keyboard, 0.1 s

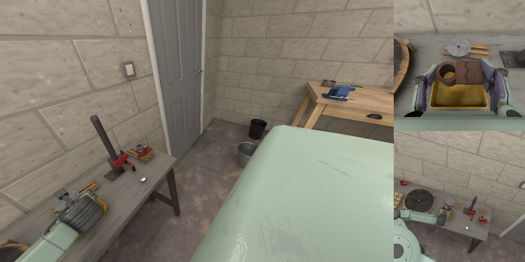R -469 529 243, -70 62 36, 46 0 89, 84. Base. Camera 610, 0 58 82, 100 0 0

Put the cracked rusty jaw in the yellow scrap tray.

> f10 x12
